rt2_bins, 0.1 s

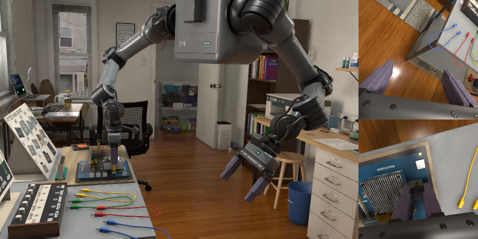R 257 -295 87, 0 0 -100, 43 90 0, 23. L 192 331 171, 53 -28 -80, -8 -96 28, 94. Camera 858 932 517, -60 -78 -18, -80 60 3

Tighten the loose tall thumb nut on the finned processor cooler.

0 128 128 128 128 128 129 164 128 128 128 128 128 128 0
